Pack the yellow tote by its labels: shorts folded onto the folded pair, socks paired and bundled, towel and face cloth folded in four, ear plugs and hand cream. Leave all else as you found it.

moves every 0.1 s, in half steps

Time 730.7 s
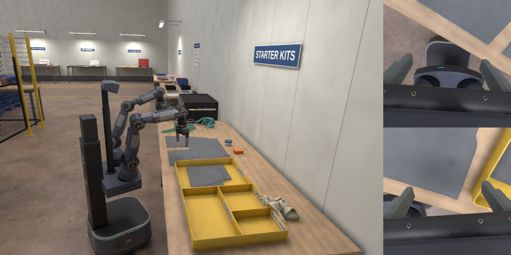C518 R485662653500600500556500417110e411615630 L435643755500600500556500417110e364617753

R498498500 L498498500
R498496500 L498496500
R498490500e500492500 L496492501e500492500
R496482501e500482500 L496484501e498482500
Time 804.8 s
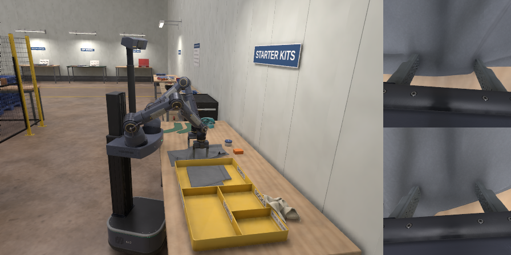C518 R519694666499600500598500520089e474579632 L509693713499600500402499480089e485563736

R503522506500498500500 L501524496
R501514504 L500514498500498500500
R500506502 L498506498
L498502500
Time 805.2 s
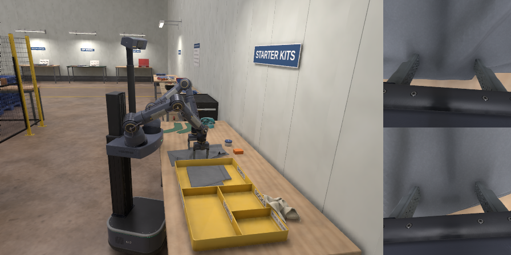C518 R520696666500600500598500521089e475582633 L509696712500600500402500479089e487565734

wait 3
L498504500
L498506500
hold
hold
R498504502500500500492 L498504500500500500492
hold
L498504500500500500492
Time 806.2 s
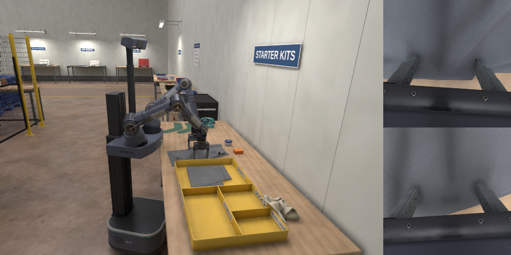C518 R520696666500600500598500521089e476582633 L510696712500600500402500479089e487565734

R498504500
R498504500502500500490
hold
R496504499500500500509
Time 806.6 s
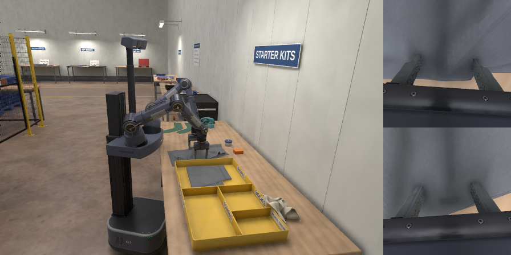C518 R520696667500600501598500521075e476582633 L510696712500600500402500479082e487565734

hold
L496504501500500502503
hold
L496504501500500500500
hold
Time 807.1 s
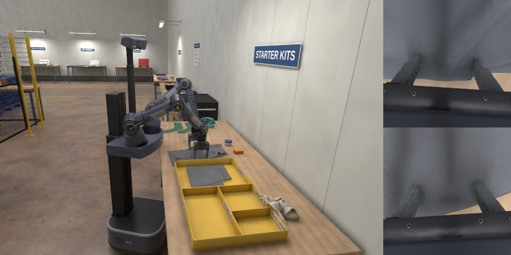C518 R520696667500600501598500521083e475582633 L510696712500600500402500479084e487565734

R496504499500500500490 L496504501500500500493
R496504499500500500490 L498504500500500502490
R496504499500500500490 L498504500500500502490
L498504500500500500490
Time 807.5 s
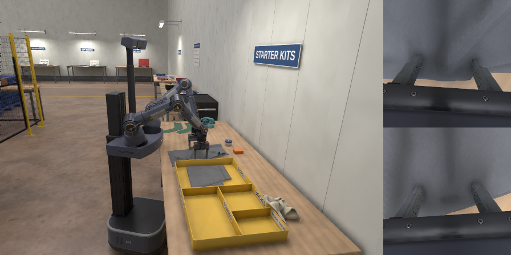C518 R520696667500600501598500521074e475582633 L510696712500600500402500479075e487565734

hold
R496504499500500500503
R496504499500500500496 L496504501500500502494
hold
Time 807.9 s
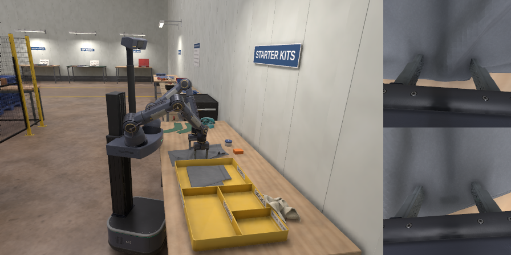C518 R520696667500600501598500521077e475582633 L510696712500600500402500479075e487565734

L496504501500500500500
R496504499500500502491
hold
R496504499500500500503
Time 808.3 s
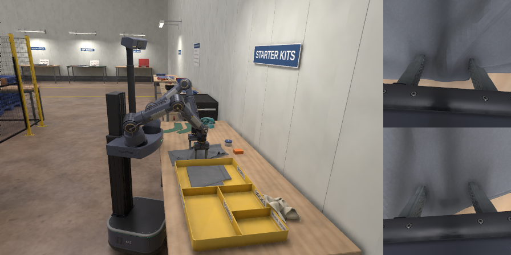C518 R520696667500600501598500521068e476583632 L510696712500600500402500479070e487565734

R496504499500500500495 L496504501500500502492
hold
hold
L496504501500500500500
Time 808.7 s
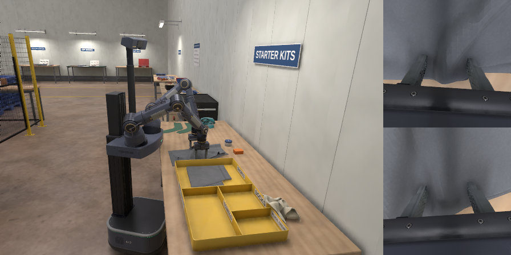C518 R520696667500600501598500521064e476582632 L510696712500600500402500479063e487565734

R496504499500500500491 L496504501500500500493
hold
R496504499500500500503
R496504499500500500495 L496504501500500502493
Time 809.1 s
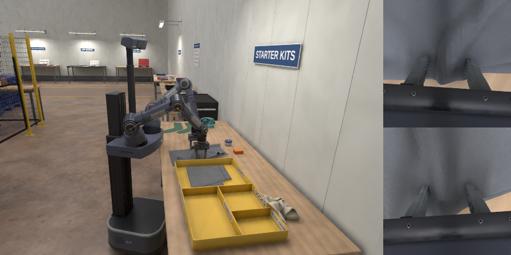C518 R520696667500600501598500522058e475582632 L510696712500600500402500479051e487565734

hold
hold
L496504503500500500500
hold
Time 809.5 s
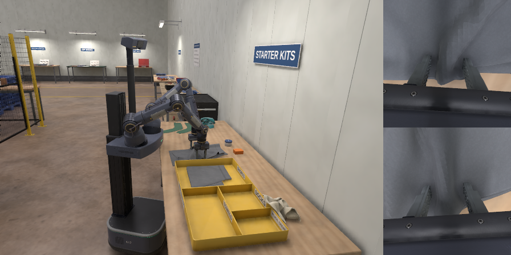C518 R520696667500600501598500522052e475582632 L510696712500600500402500479051e487565734

hold
R496504501498500500490 L496506501500500502492
R496504499498500500490
R496504499500500500504 L496504503
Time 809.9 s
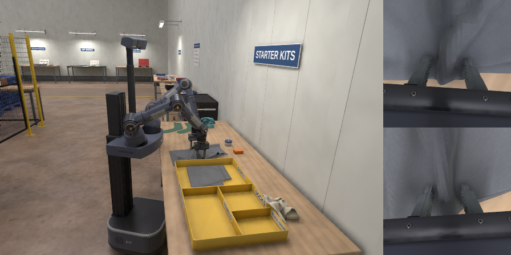C518 R520696667500600500598500522042e475582633 L510696712500600500402500478044e487566734

L496504501500500500504
hold
R496504499500502502490 L496504503502500502493
R496504499500502502490
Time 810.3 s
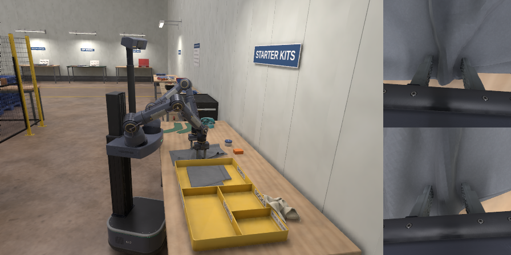C518 R520696667500600501598500521045e475582633 L510696712500600500402500479044e487565734

R496504499500500500490
L496506501500500500500
R496504499500500500503
hold
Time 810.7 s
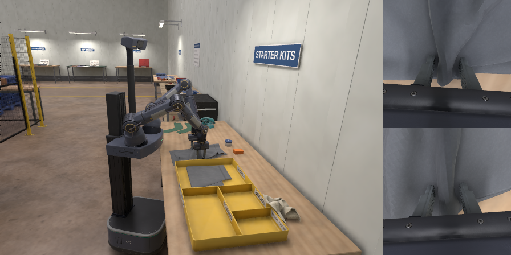C518 R520696667500600501598499521040e475582633 L510696712500600500402500479038e487565734

R496504499500500502490 L496506503500500502492
R496504499500500502490
R496504499500500500490
hold
